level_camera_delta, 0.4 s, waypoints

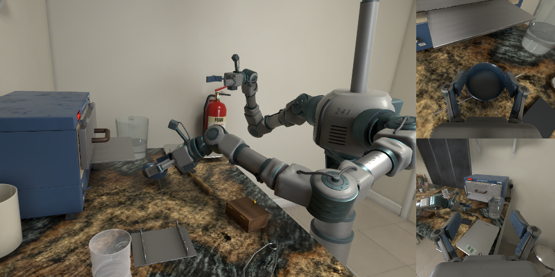R 36 90 1138, -73 7 -68, -68 -4 73, 96. L -145 326 758, -85 50 15, 18 1 98, 78. Base. Camera 376, 2 29 96, 100 -6 0

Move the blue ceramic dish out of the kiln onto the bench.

R500500500500500500500 L550490460500515500496 B500500500
